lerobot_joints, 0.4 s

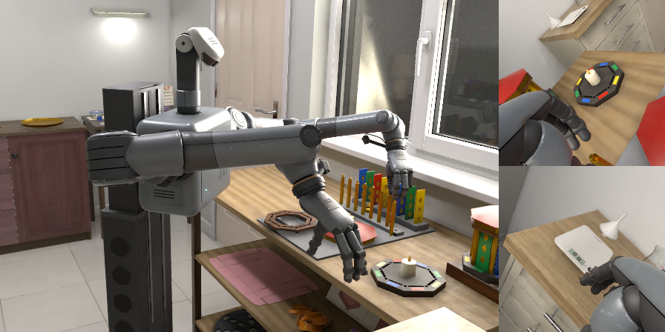R joints 47 103 -36 119 -107 77 -111, 500 -329 226, 0 0 -100, 85 -53 0, 96, tips 17 -13 122, 29 106 123, 6 107 125, -18 107 121. L joints 38 70 -22 85 105 -80 -51, 597 368 155, 1 -1 -100, -41 91 -1, 28, tips 17 -25 124, 26 -69 125, 6 -69 124, -13 -40 67. Torso joints 611. Base. Camera 601 -1248 665, -28 92 -27, 96 29 2
{"right_j1.pos": 47.4, "right_j2.pos": 102.8, "right_j3.pos": -36.4, "right_j4.pos": 119.1, "right_j5.pos": -107.0, "right_j6.pos": 76.9, "right_j7.pos": -110.6, "right_grip.pos": 100, "right_thumb_x.pos": 16.9, "right_thumb_y.pos": -12.7, "right_thumb_z.pos": 121.9, "right_index_x.pos": 29.1, "right_index_y.pos": 106.0, "right_index_z.pos": 123.5, "right_middle_x.pos": 5.6, "right_middle_y.pos": 107.0, "right_middle_z.pos": 124.6, "right_ring_x.pos": -18.0, "right_ring_y.pos": 106.8, "right_ring_z.pos": 121.1, "left_j1.pos": 38.0, "left_j2.pos": 70.1, "left_j3.pos": -21.6, "left_j4.pos": 84.9, "left_j5.pos": 104.8, "left_j6.pos": -79.8, "left_j7.pos": -50.7, "left_grip.pos": 29, "left_thumb_x.pos": 17.0, "left_thumb_y.pos": -24.6, "left_thumb_z.pos": 123.5, "left_index_x.pos": 25.5, "left_index_y.pos": -69.3, "left_index_z.pos": 125.0, "left_middle_x.pos": 5.6, "left_middle_y.pos": -68.8, "left_middle_z.pos": 124.5, "left_ring_x.pos": -13.1, "left_ring_y.pos": -40.2, "left_ring_z.pos": 66.8, "t1.pos": 610.7, "forward.pos": 0.0, "left.pos": 0.0, "turn_left.pos": 0.0}

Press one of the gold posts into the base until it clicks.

{"right_j1.pos": 47.5, "right_j2.pos": 102.7, "right_j3.pos": -36.4, "right_j4.pos": 119.1, "right_j5.pos": -107.0, "right_j6.pos": 76.9, "right_j7.pos": -110.6, "right_grip.pos": 100, "right_thumb_x.pos": 16.8, "right_thumb_y.pos": -12.7, "right_thumb_z.pos": 121.9, "right_index_x.pos": 29.1, "right_index_y.pos": 105.9, "right_index_z.pos": 123.5, "right_middle_x.pos": 5.6, "right_middle_y.pos": 107.0, "right_middle_z.pos": 124.6, "right_ring_x.pos": -18.0, "right_ring_y.pos": 106.8, "right_ring_z.pos": 121.1, "left_j1.pos": 36.6, "left_j2.pos": 69.0, "left_j3.pos": -22.1, "left_j4.pos": 84.6, "left_j5.pos": 103.8, "left_j6.pos": -78.3, "left_j7.pos": -51.9, "left_grip.pos": 30, "left_thumb_x.pos": 16.5, "left_thumb_y.pos": -24.0, "left_thumb_z.pos": 123.4, "left_index_x.pos": 25.3, "left_index_y.pos": -69.5, "left_index_z.pos": 125.0, "left_middle_x.pos": 5.6, "left_middle_y.pos": -68.9, "left_middle_z.pos": 124.5, "left_ring_x.pos": -13.1, "left_ring_y.pos": -40.2, "left_ring_z.pos": 67.1, "t1.pos": 610.7, "forward.pos": 0.0, "left.pos": 0.0, "turn_left.pos": 0.0}
